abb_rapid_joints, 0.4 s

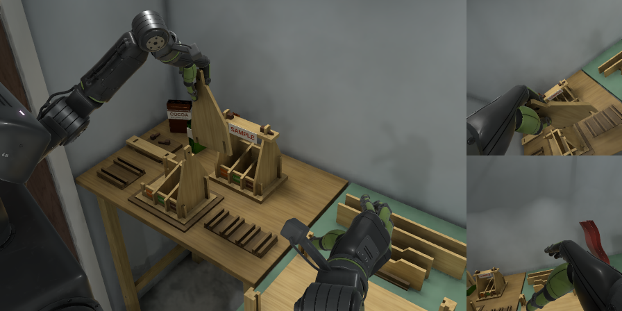R joints 24 58 1 129 -114 53 -117, 475 -209 446, 36 76 -55, 92 -18 35, 96, tips 15 -12 123, 21 106 124, 4 106 125, -13 107 122, -28 104 102. L joints 72 44 -34 93 45 -105 36, 566 329 408, 1 1 -100, -97 -25 -1, 2, tips 15 -38 125, 24 -55 126, 7 -56 125, -10 -43 55, -22 -42 51. Torso joints 470. Base. Camera 5 -589 1027, 47 65 -60, 79 -61 -4
T_ROB_R: MoveAbsJ [24.3,58.0,0.6,129.1,-113.5,53.4,-116.6], vmax, fine, tool0;
T_ROB_R: g_MoveTo 96.0;
T_ROB_R: Set_thumb [14.9,-11.9,123.1];
T_ROB_R: Set_index [21.1,105.6,124.2];
T_ROB_R: Set_middle [3.9,106.2,125.3];
T_ROB_R: Set_ring [-12.5,106.7,121.6];
T_ROB_R: Set_little [-28.1,104.4,102.2];
T_ROB_L: MoveAbsJ [71.6,43.6,-33.7,93.0,45.0,-105.1,36.1], vmax, fine, tool0;
T_ROB_L: g_MoveTo 2.3;
T_ROB_L: Set_thumb [14.8,-38.3,124.7];
T_ROB_L: Set_index [24.5,-54.7,126.0];
T_ROB_L: Set_middle [7.1,-56.4,125.0];
T_ROB_L: Set_ring [-9.8,-43.2,55.5];
T_ROB_L: Set_little [-21.9,-41.7,50.6];
Set_torso [469.8];
Set_base [0.0,0.0,0.0];

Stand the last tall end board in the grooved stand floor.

T_ROB_R: MoveAbsJ [24.6,58.0,0.6,129.0,-113.5,53.6,-116.5], vmax, fine, tool0;
T_ROB_L: MoveAbsJ [74.9,49.9,-39.4,92.5,44.3,-109.5,48.9], vmax, fine, tool0;
T_ROB_L: g_MoveTo 0.0;
T_ROB_L: Set_thumb [19.4,-63.0,113.9];
T_ROB_L: Set_index [21.0,-41.7,120.8];
T_ROB_L: Set_middle [5.8,-45.9,119.5];
T_ROB_L: Set_ring [-9.9,-43.4,55.2];
T_ROB_L: Set_little [-21.5,-41.7,50.7];
Set_torso [468.6];
